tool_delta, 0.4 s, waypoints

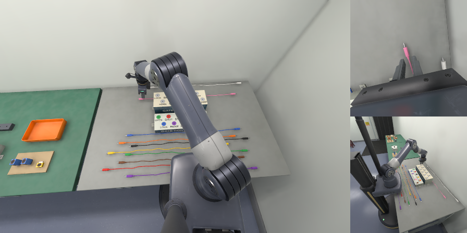R -210 695 559, -17 98 -1, -7 -1 100, 20. Base. Camera 740, 0 87 50, 100 0 0

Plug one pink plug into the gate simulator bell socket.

R514497531500500500500 B500500500
